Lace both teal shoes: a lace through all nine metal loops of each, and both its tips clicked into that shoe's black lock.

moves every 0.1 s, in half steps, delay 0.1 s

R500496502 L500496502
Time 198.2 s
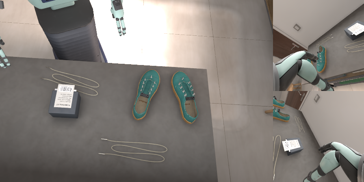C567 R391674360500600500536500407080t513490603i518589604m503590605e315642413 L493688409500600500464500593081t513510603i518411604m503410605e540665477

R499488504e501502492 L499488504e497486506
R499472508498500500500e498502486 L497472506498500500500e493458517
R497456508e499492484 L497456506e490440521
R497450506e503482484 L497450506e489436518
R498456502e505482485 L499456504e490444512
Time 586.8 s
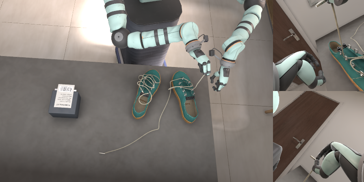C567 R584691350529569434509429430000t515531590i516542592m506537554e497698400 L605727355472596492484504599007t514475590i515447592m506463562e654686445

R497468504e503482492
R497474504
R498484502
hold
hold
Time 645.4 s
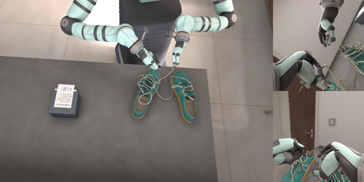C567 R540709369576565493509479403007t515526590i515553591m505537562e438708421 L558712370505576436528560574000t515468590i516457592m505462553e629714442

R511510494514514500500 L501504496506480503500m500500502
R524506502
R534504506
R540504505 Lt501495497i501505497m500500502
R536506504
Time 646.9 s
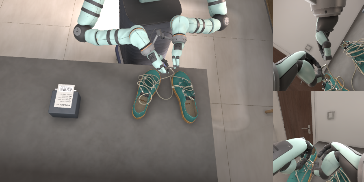C567 R550713369575566492503485401007t515526590i515553591m505537562e450714418 L559713369510578438521559578000t514468590i516457592m505463556e624717442

hold
Lt502493496i501506496m500500499
R502498502500500502500
R508500501506506511500 Lt502492495i501507495m500500498
R516502503511512520500
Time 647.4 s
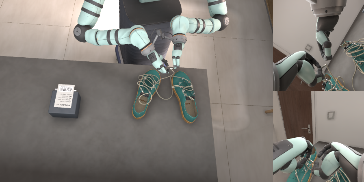C567 R551713369573568493502487401007t515526590i515553591m505537562e452714416 L559713369510578438521559578000t515468590i517457592m505463555e624717442

R522506504511512520500
R522510504508510515500t500502500i500498500 Lt501491495i497508494m500499499
R514506502507506509500t500504500i500495500
R506502503505500505500
Ri500495500 Lt504491495i499507496m500500499
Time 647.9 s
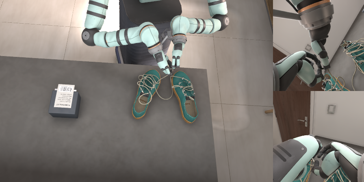C567 R555716369563577494497495400001t515529590i515550592m505537562e461713412 L559713369510578438521559578000t513468590i518458591m505462553e624717442

R500498502500500500500t500502501i501495500
Ri501495500 Lt505494496i500504498
Rt500502501i501495500 Lt504496498i500502499m500500501
Rt500503500
Rt500504500
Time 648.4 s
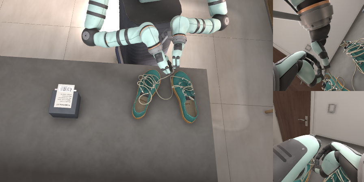C567 R554716369563577494497495400000t515532591i516543592m505537562e461713412 L559713369510578438521559578000t513468591i517458592m505462553e624717442

Rt500504500 Lm500501501
Rt500504500
Rt500501499i500497498
Rt501504497i501494496m500500498
Rt500501499i500496498m500500497
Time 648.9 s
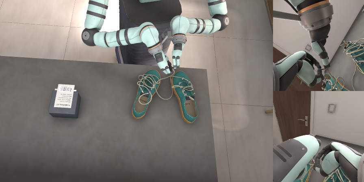C567 R554716369563577494497495400000t515534590i516543592m505537561e461713412 L559713369510578438521559578000t513468591i516458592m505463554e624717442

hold
Rm500500497
hold
hold
Ri501498498
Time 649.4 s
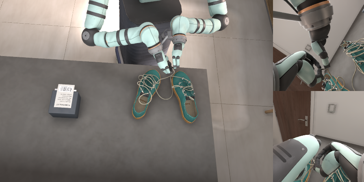C567 R554716369563577494497495400000t514534590i516542592m505537557e461713412 L559713369510578438521559578000t513468591i516458592m505463554e624717442

hold
hold
Rt500501499i500499499
Rt500498500i500502500m500500501
Rt500494500i499508500m500500504
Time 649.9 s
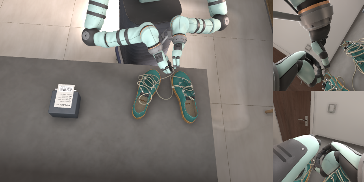C567 R554716369563577494497495400000t514533590i516543591m505537557e461713412 L559713369510578438521559578000t513468591i516458592m505463554e624717442

Rt500491501i499511500m500500505
Ri498509500
Rt500493501i499504500
R500494502
R493488503t500497501
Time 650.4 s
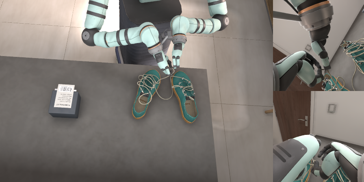C567 R554716369563577494497495400008t514525590i515554591m505537562e461713412 L559713369510578438521559578000t513468591i516458592m505463554e624717442

R487482504
R485480504t500501500
R487482504t500502500
R493488503
hold
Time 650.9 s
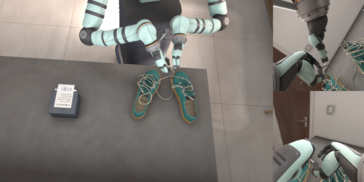C567 R551712369563577494497495400008t514525591i515554591m505537562e458711411 L559713369510578438521559578000t515468590i516457592m505463554e624717442

hold
hold
R502498502502502500500
R507504505506508503500
R513510506511512504500
R515514505510510504500
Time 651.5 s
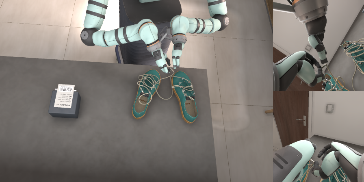C567 R553713370562578494491500400007t515525591i515554591m505537562e462712410 L559713369510578438521559578000t515468590i516457592m505463554e624717442

R514512502506506503500t500501500i500497500
R508506501504502501500t500504500i500495500
R502500502504500501500
Ri501495500
Rt500503500i501495500
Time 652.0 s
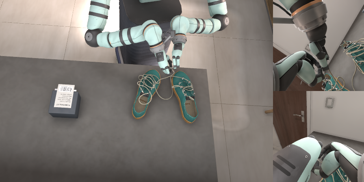C567 R554716370561580496489504401001t515529591i515549592m505537562e464712410 L559713369510578438521559578000t515468590i516457592m505463554e624717442

Ri501495500
Rt500503500i500495500
Rt500501500
Rt500502498i500498498
Rt501507496i501494496m500500497
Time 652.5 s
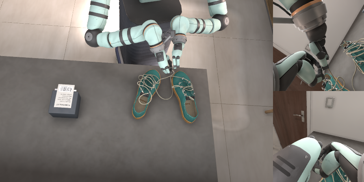C567 R554716370560580496489504401000t514530591i516544592m505537562e464712410 L559713369510578438521559578000t515468591i516457592m505463554e624717442

Rt501509495i502492495
hold
Rm500500497
Lt501497498
Rm500500497 Lt500499499i500501499
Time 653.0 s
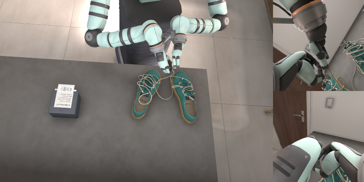C567 R554716370561580496489504401000t515532590i516543591m505537558e464712410 L559713369510578438521559578000t515468591i516457592m505463554e624717442

Rm500500497 L500496502502498500500t500501500i500499500
Lt500501500
L502496502502500500500t500502500i500498500
Rm500500498 L509486508504500503500t500503500i499497500
L518478511505498505500t500506500i499493500m500500501
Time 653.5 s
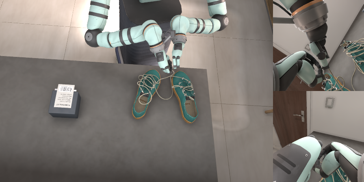C567 R554716370561580496489504401000t515532590i516543591m506537555e464712410 L559712369510580440520557580000t515471591i516455592m505463554e624717442

L523486508512496512500i499491500m500500504
R500500500 L524502500521492520500t500502500m500500505e503504505
R499512492492496501500 L521510493524490524500m500500505
R499526482483492503500 L520514491524490524500i500499500m500500504
R497538471477488504500 L520516491525490522500m500500503
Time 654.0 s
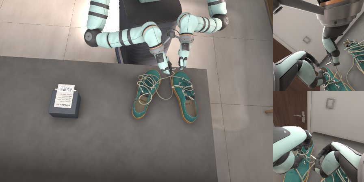C567 R554719367560580493492498400000t515532590i516543591m506537553e463713411 L565713369497590456504544590007t515474591i515446592m505463560e624719444

R497548467473486505500 L519518493525490520500
R503550470469486505500 L520520491525490520500
R510548477469486505500 L518524489527488519500
R522542488469486505500e505510509 L518528489528486515500e487496492
R533538496471486505500 L515532486528486513500
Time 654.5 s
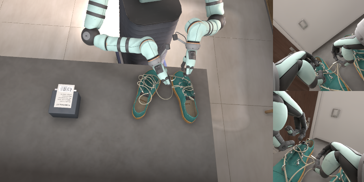C567 R557733359557579479506470405000t514532590i516543591m506537553e460716415 L570721366484597480488519598007t515474590i515446592m505463562e621720444

R536532504475488504500 L515536484529484511500
R531522509481490503500t501506498i501494497m500501499 L515538484529484509500
R517508507490494500500t501504499i501497498m500500501 L512534488527486509500
R505500505496498499500 L510528490523488508500
Ri501496497m500500503 L505514495513492504500
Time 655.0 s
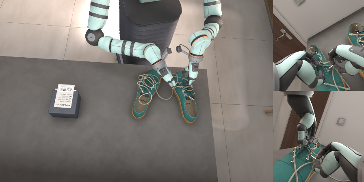C567 R563738360557577472514457411000t515532590i516543592m506537554e464719417 L573731363475597503475491596007t515474590i515446592m505463562e616718441

L502502500
Rm500500502
hold
R502498502500502500500
R504500501499508506500
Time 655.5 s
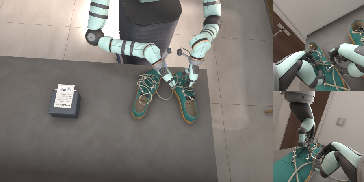C567 R563738360557577472513457411000t515532590i516543592m506537556e464720417 L573732363475597504473489596007t515474590i515446592m505463562e615718440

R504502499500512512500
R504500501500510510500
Rt501505498i501495497
R509494506
R515492507t501506497i501494496m500500499
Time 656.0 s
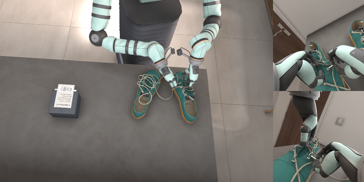C567 R564739360550580468510458410000t515532590i517543592m506537556e469721417 L573732363475597504473489596007t515474590i515446592m505463562e615718440

R517492507
R517492507t501508496i500492495m500500498
R511494506
hold
Rm500501498
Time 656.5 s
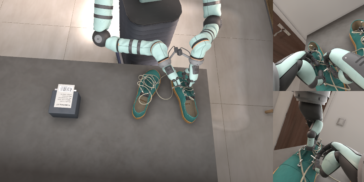C567 R567738361550580468510458410000t515533590i517543592m506537555e472722417 L573732363475597504473489596007t515474590i515446592m505463562e615718440

hold
L500498502498500500500
L495502503489496496500
L493508505479492490500
L491510507473492489500
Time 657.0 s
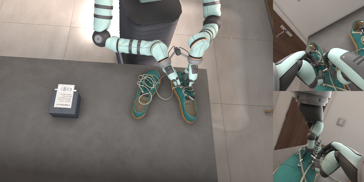C567 R567738361550580468510458410000t515533590i517543592m506538553e472722417 L573733362479598495470498595007t515474590i515446592m505463562e615720442

L489512506473492489500
L493516503483494493500
L498516500492498497500t500498500i500503500
L500510498500498500500t500496500i500505500
Li500505500
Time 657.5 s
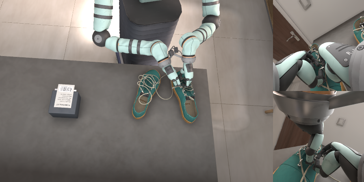C567 R567738361550580468510458410000t515533590i517543592m506538553e472722417 L571737362484597482466512593004t515473590i515449592m505463562e616723446

L500496502502500502500t500497500i501506500
Lt500498500i501506500
Lt500498500i501506499
Lt500497500i500505499
Lt500496500i500501500
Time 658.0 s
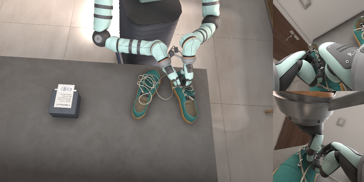C567 R567738361550580468510458410000t515533590i517543592m506538553e472722417 L571737362483597483466511593000t514469591i516456592m505463562e616723446

Lt501498498i501502498
Lt501496497i501505496m500500498
Lt501494496i501508495m500500497
Rt501508496 Li501507496
R500496502502500500500t501504497i501496496m500499502 Lm500500497
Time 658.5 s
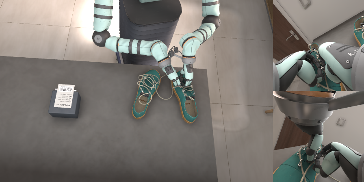C567 R567738361550580468510458410000t515532590i517543592m506538553e472722417 L572737362484597483466511593000t515469590i519457592m505463560e616723446

R500496502504498503500t500498499i499503498m500498506
Rt499494501i498509500m500499505 Lm500500497
Rt499493501i498510500m500499506
R495488505i498508501m500500505 Lt501494498i498503499m500500497
R491482507498500498500i499503500e487492494
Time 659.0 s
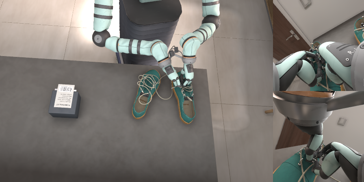C567 R567737361550581470512460409006t514526591i515553592m506536561e471721417 L572737362483597483466511593000t514467589i519460590m506463556e616723446

R490480509498496489500t500499500e480494497 Lm500500498
R494478509497492483500 L502496502t501494497i499504497m500499498
R501482508497492481500 L513492506t502494497
R509484508495492481500 L524486512500500498500
R519482507492496485500 L530480513505504495500t501498499i499501499e521490497
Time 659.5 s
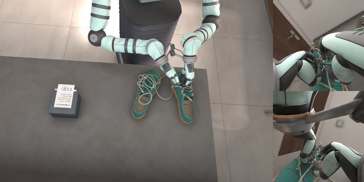C567 R567732363562573471511455411007t514525591i515554592m506536562e466721418 L574736363484597483466511593000t514466590i518459591m506462553e617724447

R525482508490500490500 L531476509510508490500t501499499m500500501
R525486508490502496500 L529474507513510486500i499501499m500501503
R519490507494504501500 L523478506513510486500i500501499
R509492506 L514484502508508491500m500501503
hold
